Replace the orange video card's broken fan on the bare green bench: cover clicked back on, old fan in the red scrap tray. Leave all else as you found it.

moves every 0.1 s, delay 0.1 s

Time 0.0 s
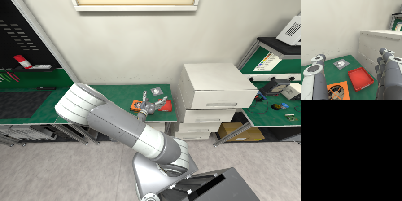C551 R502655386545507589589504455152t500408676i530590678m500590678r470590678e445560295

hold
Ri500503499r500503499
Ri500513494r500513494
Ri500520490r500520490
Ri500528482r500528482
Ri500522485r500522485
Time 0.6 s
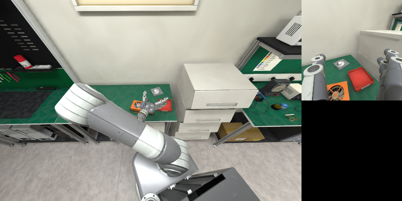C551 R502655386545507589589504455152t500408676i530605671m500590678r470605671e445560295

Ri500515489r500515489
Ri500507494r500507494
hold
Rt500501500m500499500
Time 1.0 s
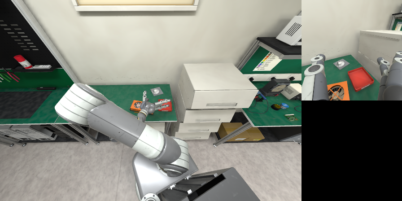C551 R502655386545507589589504455152t500407676i530623659m500590678r470623659e445560295

R500500500500501501500t500509500m500491500
R500500500501502503500t500512500m500488500
R500500500501504507500t500511500m500489500
R500500501501507510500t500509499m500490499
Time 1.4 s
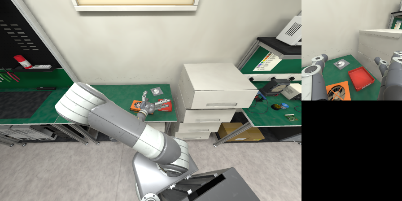C551 R502655386546508588588507453140t500417677i530620661m500580679r470620661e445559295

R501500501502509513500t500507499m500496499
R500500501503510515500m500496500
R499500501502511515500t500499501i500504497m500494501r500504497
R500500502502511515500t500507502i500501499m500480502r500501499
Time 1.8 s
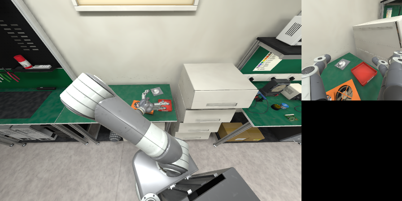C551 R502655386556515581577527442125t500424676i530620661m500573678r470620661e452553297

R500500502502511515500t500500501i500504496m500498500r500504496
R500500501502511515500t500510501i500500499m500491501r500500499
R499500501502511515500t500499499i500503497m500511499r500503497
R499501501502511515500
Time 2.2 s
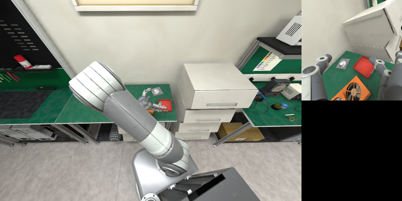C551 R502656387564527572558545432111t500428677i530622658m500563680r470622658e460547299

R499501502502512515500
R500501502502512514500i500501500m500504499r500501500
R499502501502512514500
R499502501502512514500
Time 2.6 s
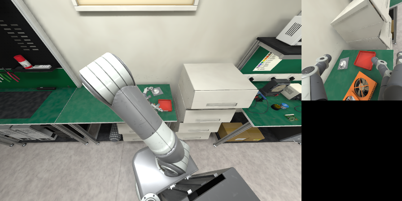C551 R502657387569539561533558425123t500426676i530625656m500572679r470625656e467542301

R499501501503512514500
R499502501503512514500
R498503501503513513500
R498503501503513513500
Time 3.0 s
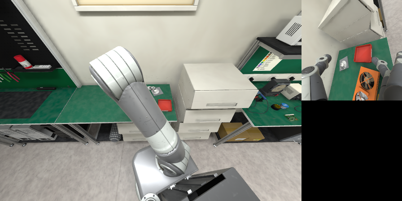C551 R501658387570552549504566425123t500426676i530625657m500572678r470625657e473539303

R498503502503513513500
R498503501503513513500
R498504501503514512500
R498504501503514512500
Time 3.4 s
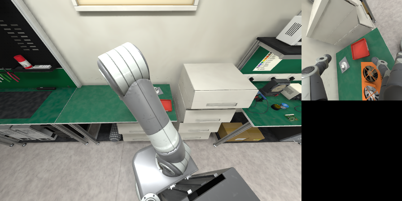C551 R500660387567563538476568430123t500426676i530625657m500572678r470625657e477538305

R498504501504514512500
R497504501504514512500
R496504501504514512500
R497504501503514511500
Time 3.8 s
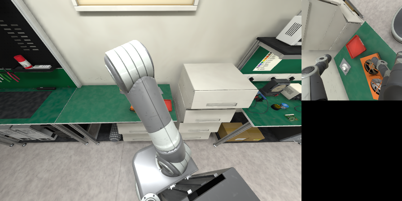C551 R499662388562573528449565443123t500426676i530625657m500572678r470625657e480537307

R497504501503514511500
R497504501504515511500
R497504501504515511500
R496504501503515511500
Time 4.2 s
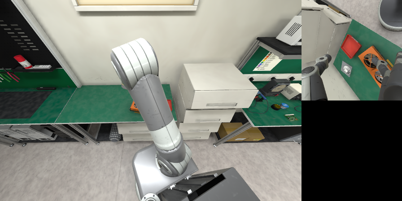C551 R497664388555582519428557461123t500426676i530625657m500572678r470625657e483537309

R496505501503515511500
R496505502503515510500
R496504502502515510500
R496504501502516510500
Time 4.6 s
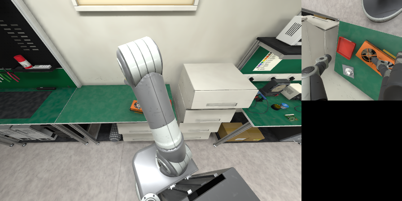C551 R495666388544589511413546483123t500426676i530625657m500572678r470625657e486537312

R496504501502516510500
R496504502502516510500
R495505502501516509500
R495505501501516509500
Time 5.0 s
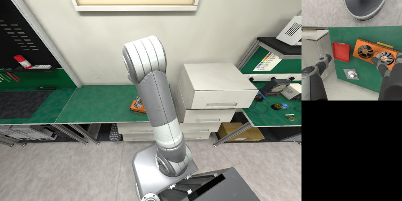C551 R492668389533594504406532508123t500426676i530625657m500572678r470625657e489537314

R496504502501516509500
R496504502501516510500
R496504502501516510500
R496504502501516509500
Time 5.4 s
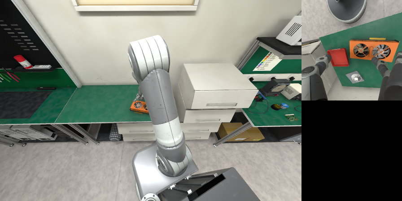C551 R490670389519598499407519532123t500426676i530625657m500572678r470625657e492537317

R495504503500516509500
R495505503500516509500
R496505503500517509500
R496505502500517509500
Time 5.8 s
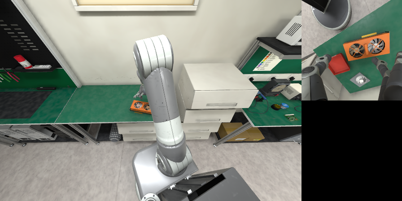C551 R487672391505600497417506555123t500426676i530625657m500572678r470625657e495538319

R496504502500516509500
R496504503499516510500
R495505504499516510500
R496505504500516510500
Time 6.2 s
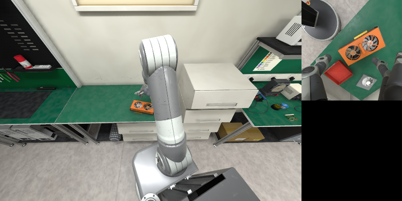C551 R485674392490599496434496575123t500426676i530625657m500572678r470625657e499538322

R496505503500516510500
R496505503499516510500
R495505504499516510500
R496505505499516510500
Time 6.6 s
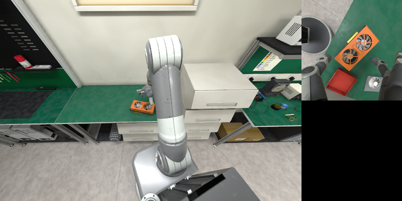C551 R483677394475597500456489589123t500426676i530625657m500572678r470625657e503539325

R496506504499515510500
R496506504499515510500e508503506
R496506504499516510500
R495506504498516511500
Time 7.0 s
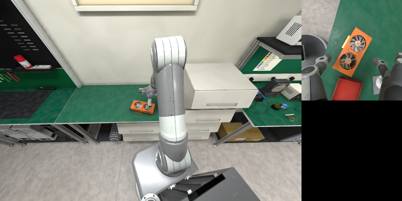C551 R480679396462592506480486597123t500426676i530625657m500572678r470625657e507540327

R496506504498516511500
R496506505498516510500
R496506504498515509500
R496506503499514509500
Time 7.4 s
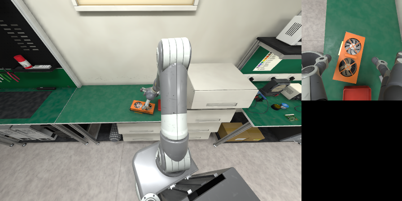C551 R478682398450586514507488599123t500426676i530625657m500572678r470625657e512542331

R497504503499511507500
R498502502499507505500
R499501501
R499501500500501501500
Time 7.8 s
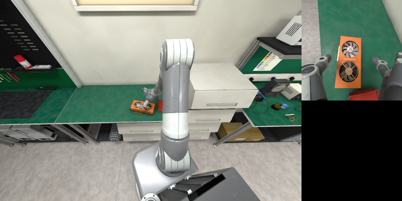C551 R477684399445581520523491597123t500426676i530625657m500572678r470625657e515544333

hold
hold
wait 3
R500505500t500501500m500499500
R499513501
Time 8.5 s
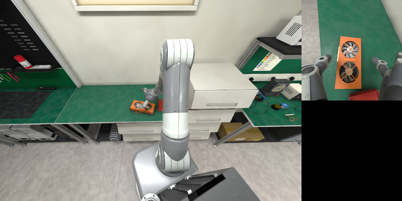C551 R477684399445581521523491597123t500426676i530625657m500572678r470625657e515544333

R499526502
R499535503
R499536502
R499531500t500503500m500496500
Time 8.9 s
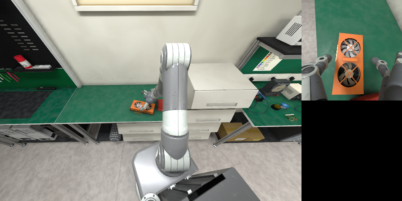C551 R476694400445581520523492597122t500427676i530625657m500572678r470625657e516551341

R500522500t500505500i500498502m500491501r500498502
R500513500t500502500i500499500m500498500r500499500
R500506500t500506501i500499501m500490501r500499501
Rt500514501i500496504m500479500r500496504
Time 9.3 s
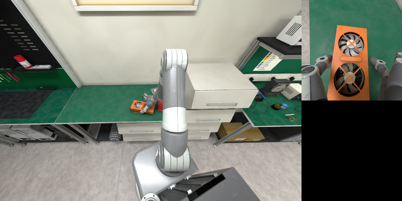C551 R476705400445581520523491597113t500430676i530624658m500566679r470624658e518558348

Rt500501500i500503497m500498500r500503497
Rt500497499m500509499
Rt500496499m500512499
Rt500497499m500507499
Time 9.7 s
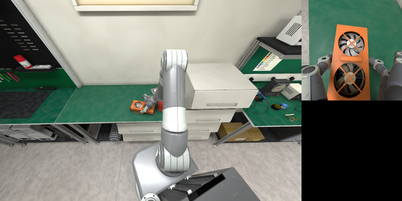C551 R476705400445581520523491597107t500432677i530623658m500562679r470623658e518558348

Rt500499499
Rm500499500
Rm500499500
hold
Rt500502500m500497500
R500501500t500505501i500498501m500493501r500498501
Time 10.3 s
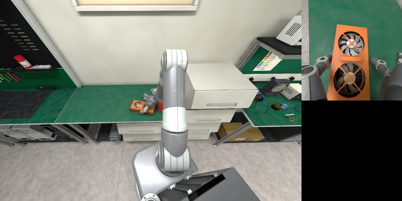C551 R476705401445581521523491597115t500430675i530625657m500568678r470625657e518558348

Rt500503500i500500501m500497500r500500501
R500501500t500509500m500495500
Rt500498500
Rm500496500
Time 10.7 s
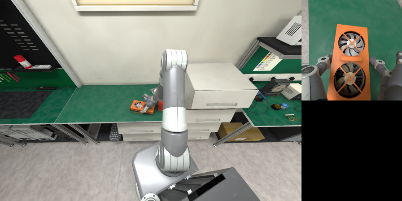C551 R476706400445581520523491597105t500434676i530624657m500563678r470624657e518559348

Rm500495500
Rt500509501i500498502m500488500r500498502
Rt500520500i500494505m500475498r500494505
Rt500529499i500493506m500462495r500493506
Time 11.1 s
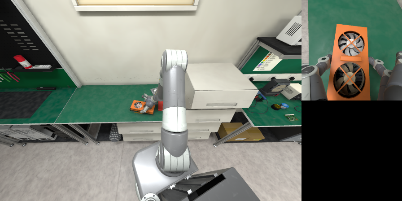C551 R476706401445581521523491597102t500433676i530624658m500558678r470624658e518559348

R500499500i500492506r500492506
R500496500i500492506r500492506
R500491500t500524499i500492506m500467495r500492506
R500484500t500521500i500492505m500471497r500492505
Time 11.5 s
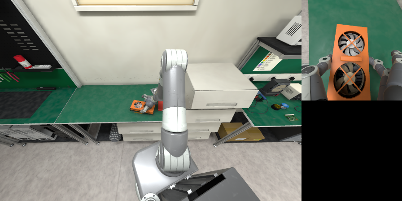C551 R476705400445581520523491597099t500435676i530614665m500557678r470614665e518558348

R500480500t500519500i500492505m500474498r500492505
R500480500t500517500i500492505m500477498r500492505
R500484499t500515500i500492505m500480498r500492505
R500491500t500514500i500492505m500481499r500492505
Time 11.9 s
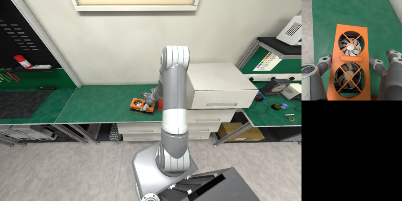C551 R476696401445581521523491597100t500435676i530605671m500558678r470605671e517553343

Ri500493503m500481499r500493503
R500500500t500513500m500481499
Ri500497501r500497501
R500500500t500514500i500498501m500479499r500498501
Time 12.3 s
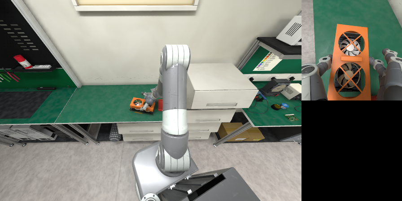C551 R476695400445581521523491597100t500435676i530596675m500559678r470596675e516551341

R496500504t500520500i500499500m500469497r500499500
R492499509t500526499m500461494
R484499518t500527499m500460494
R477498526m500460494
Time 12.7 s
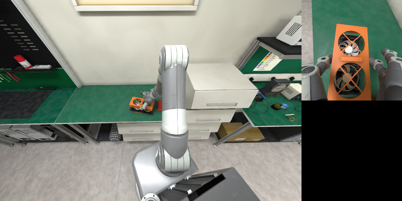C551 R473695403445581520523491597099t500435676i530595676m500558678r470595676e515552342

R471498532i500500501r500500501
R469498536
R467498537i500499501r500499501
R467498537
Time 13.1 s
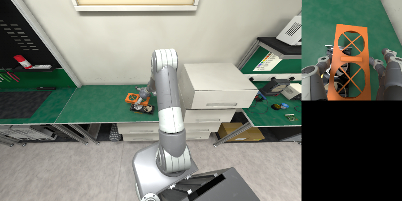C551 R460694418445581520523492597099t500435676i530596676m500558678r470596676e507557347

R467497537
R468497537
R468500537
R470505535e476529511
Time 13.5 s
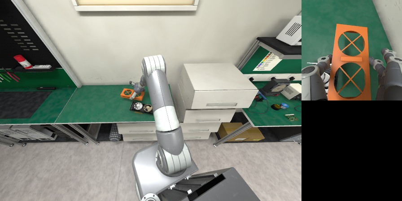C551 R445694435445581520523492597099t500435676i530594677m500558678r470594677e497567352

R478519525
R487533514
R496534507
R501526502
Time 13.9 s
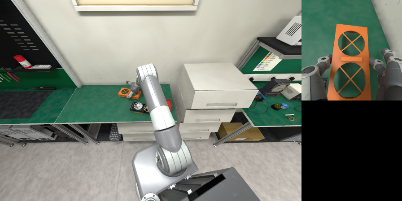C551 R437704445445581519523492597099t500435676i530594677m500558678r470594677e489581357

R502516500
R501510499t500521500m500470497
R500505500t500507500m500490500
R500502500t500499500m500501500
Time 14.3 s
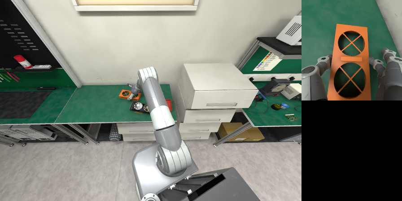C551 R437711445445581520523491597100t500435676i530594677m500558678r470594677e490587360

Rt500498500m500502500
Rt500497500m500503500
Rt500496501m500503500
Rt500490501i500515492m500512500r500515492
